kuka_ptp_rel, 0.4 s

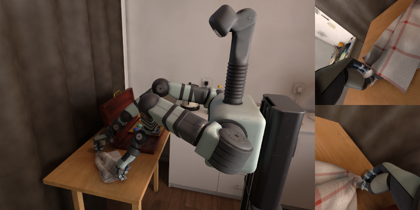R joints 107 -6 11 66 12 3 0, 690 -109 29, 13 0 -99, 99 2 13, 0, tips 13 35 103, 18 47 105, 3 46 104, -10 42 102. L joints 108 -21 43 83 73 -5 59, 488 31 12, 0 1 -100, -63 -78 0, 2, tips 14 -35 102, 18 -49 104, 4 -50 104, -11 -48 102. Torso joints 720. Base. Camera 147 720 637, 24 -91 -34, -97 -25 1

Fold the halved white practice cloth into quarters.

R: PTP_REL {A1 0.13, A2 0.01, A3 0.03, A4 0.24, A5 0.02, A6 0.14, A7 0.03}
L: PTP_REL {A1 0.55, A2 -0.21, A3 0.26, A4 0.34, A5 0.47, A6 -0.16, A7 0.40}
L: GRIP(0.0)
L: SET_index({index_x 0.0, index_y 2.0, index_z -0.9})
L: SET_middle({middle_x 0.0, middle_y 1.0, middle_z 0.1})
